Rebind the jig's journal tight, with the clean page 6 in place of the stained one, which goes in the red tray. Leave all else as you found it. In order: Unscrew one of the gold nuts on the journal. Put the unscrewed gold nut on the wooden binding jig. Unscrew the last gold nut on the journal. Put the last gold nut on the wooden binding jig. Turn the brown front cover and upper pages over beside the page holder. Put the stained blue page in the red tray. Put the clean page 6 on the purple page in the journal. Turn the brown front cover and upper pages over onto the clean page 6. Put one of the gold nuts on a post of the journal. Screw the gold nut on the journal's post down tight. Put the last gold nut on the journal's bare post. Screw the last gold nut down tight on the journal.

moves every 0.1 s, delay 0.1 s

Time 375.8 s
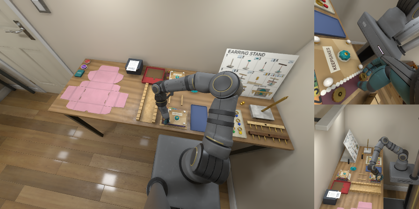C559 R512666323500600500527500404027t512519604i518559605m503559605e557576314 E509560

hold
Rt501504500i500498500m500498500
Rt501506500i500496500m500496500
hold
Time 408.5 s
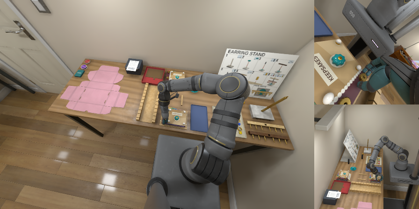C559 R511666323499600500507500400027t512519605i518559606m504559606e563576312 E509560

Rt501500500
hold
hold
Rt500504500i500495500m500496500
Rt500505500i500493500m500494500
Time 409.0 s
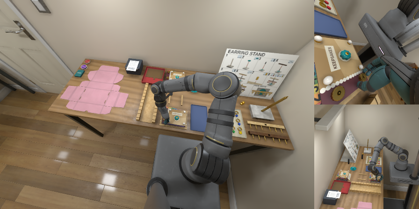C559 R511666323500600500529500404027t513519605i518559606m504559606e558577315 E509560

Rt500505500i500493499m500494499
Rt500505500i500492499m500494499
Rt500502500i500498500m500494500
Rt500499500
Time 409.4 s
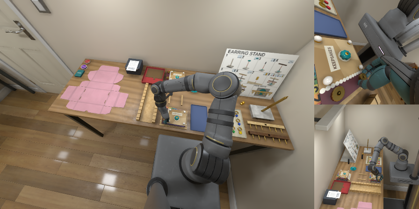C559 R511666323500600500529500404017t513523605i518553606m504552605e558577315 E509560

Rt500505499i500495499m500500499
Rt501513497i499490497m500498498
Rt501518494i499487495m500496497
Rt501515495i499488496m500496498
R501500500500501501500t502516495i499487495m500495498
R501500500500508501500
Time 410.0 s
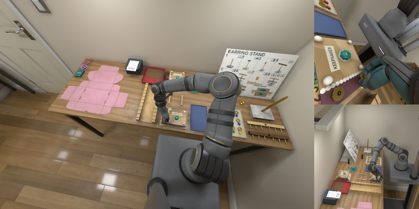C559 R511666323500600500528500404013t512525604i518552606m503551605e558577315 E509560

R501499500500517500500
R500499500500523500500
R500499500500526500500t503517494
R501500500500526500500
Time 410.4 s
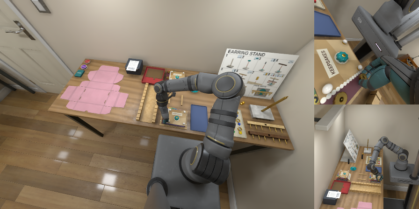C559 R511666323500600500506500400013t512525604i518552606m503550605e561576313 E509560

R501499500500526500500t504518494i499486495m501495498
R501499500500526500500
R500499500500525500500t504520493i499485494m501493497
R500499501500520500500t505521493
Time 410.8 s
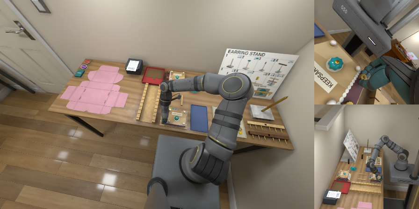C559 R511666323500600500479500402013t511525604i518551606m504551605e565575311 E509560

R501500501500515501500
R501500501500511501500
R501499501500509501500
R500499501500508500500
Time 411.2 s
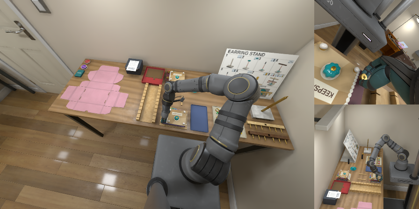C559 R511666323500600500461500408013t511525604i518551606m504551605e568574309 E509560

R500499501500508500500
R500500501500509500500
R501500501500509500500t507521493
R501499501500509500500
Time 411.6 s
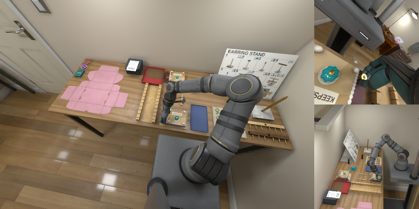C559 R511666323500600500453500412013t511525604i518551606m504551605e569573308 E509560

R501499501500509500500
R501499501500508500500
R501500501500508500500
R501500501500508500500
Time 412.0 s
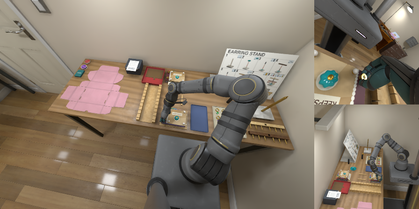C559 R511666323500600500443500418013t511525604i518551606m504551605e571572306 E509560

R501500501500509500500
R501499501500509500500t508521492m500492496
R501500500500498500500
hold
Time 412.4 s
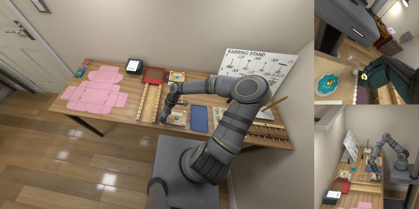C559 R511666323500600500436500423013t511525604i518551606m504551605e572571305 E509560

hold
hold
hold
R501499501500498500500t505514496i499490497m500495498
R500499501500493500500t501503499i500498499m500499499
